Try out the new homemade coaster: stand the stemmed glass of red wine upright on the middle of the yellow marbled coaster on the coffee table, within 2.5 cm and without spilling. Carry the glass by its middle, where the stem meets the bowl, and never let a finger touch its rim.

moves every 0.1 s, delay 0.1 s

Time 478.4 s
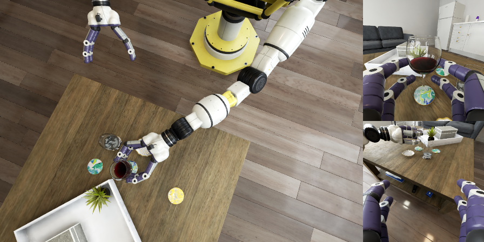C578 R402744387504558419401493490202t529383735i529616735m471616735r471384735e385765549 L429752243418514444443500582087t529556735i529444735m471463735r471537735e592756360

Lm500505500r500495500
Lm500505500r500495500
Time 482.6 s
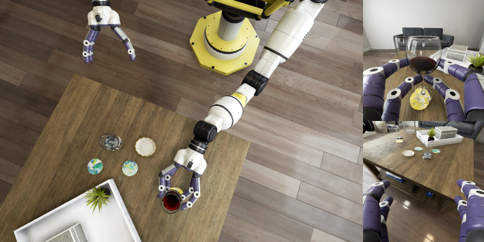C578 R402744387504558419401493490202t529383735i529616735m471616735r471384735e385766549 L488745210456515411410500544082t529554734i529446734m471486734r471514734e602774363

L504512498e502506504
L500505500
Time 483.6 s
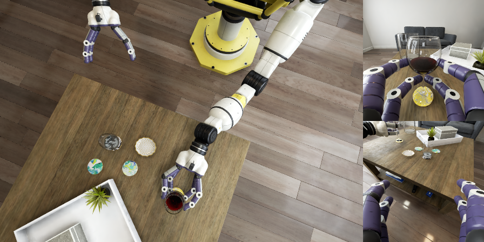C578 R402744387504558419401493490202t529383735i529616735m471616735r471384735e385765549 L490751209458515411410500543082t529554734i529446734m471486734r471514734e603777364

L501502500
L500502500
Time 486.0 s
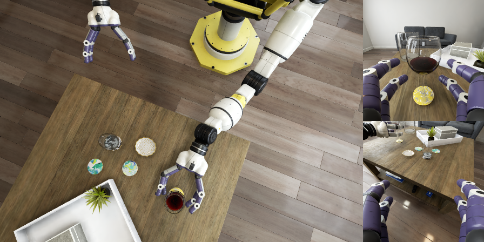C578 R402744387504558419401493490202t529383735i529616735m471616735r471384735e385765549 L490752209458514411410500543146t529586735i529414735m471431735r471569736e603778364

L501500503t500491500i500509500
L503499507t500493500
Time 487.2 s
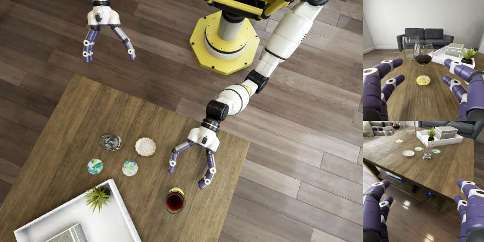C578 R402744387504558419401493490202t529383735i529616735m471616735r471384735e385766549 L503742237457514411410500543127t529576735i529424735m471424735r471576735e613797375

L504491509e499501502
Le499500501
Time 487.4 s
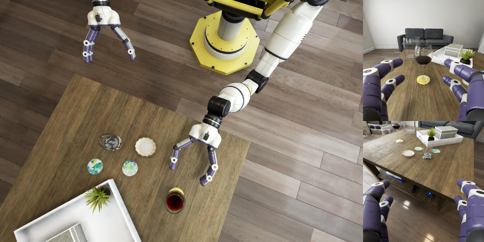C578 R402744387504558419401493490202t529383735i529616735m471616735r471384735e385766549 L505739240457514411410500543127t529576735i529424735m471424735r471576735e613798375

hold
hold
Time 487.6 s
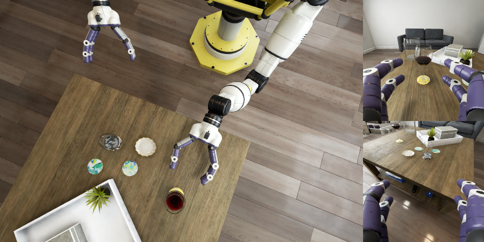C578 R402744387504558419401493490202t529383735i529616735m471616735r471384735e385766549 L505739240457514411410500543127t529576735i529424735m471424735r471576735e613798376

hold
hold
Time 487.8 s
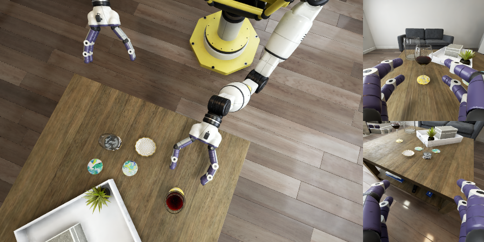C578 R402744387504558419401493490202t529383735i529616735m471616735r471384735e385766549 L505739240458514411410500543127t529576735i529424735m471424735r471576735e613798376

hold
hold
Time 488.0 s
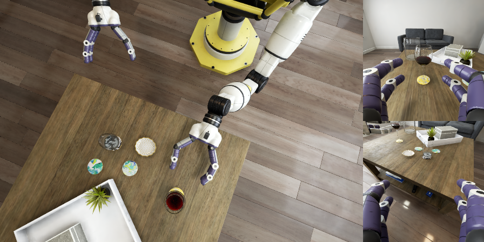C578 R402744387504558419401493490202t529383735i529616735m471616735r471384735e385765549 L505739240458514411410500543127t529576735i529424735m471424735r471576735e613798376

hold
hold
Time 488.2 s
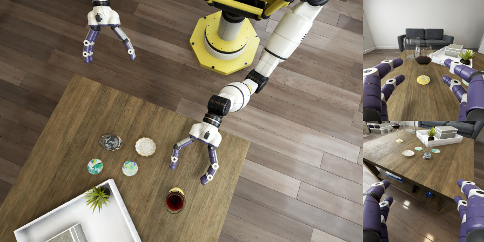C578 R402744387504558419401493490202t529383735i529616735m471616735r471384735e385765549 L505739240458514411410500543127t529576735i529424735m471424735r471576735e613798376

hold
hold
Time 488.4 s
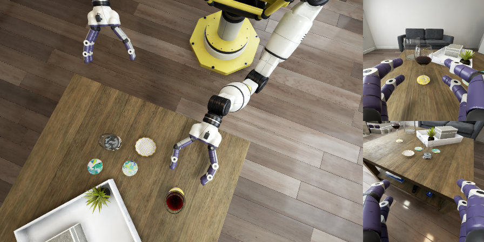C578 R402744387504558419401493490202t529383735i529616735m471616735r471384735e385765549 L505739240458514411410500543127t529576735i529424735m471424735r471576735e613798376

done
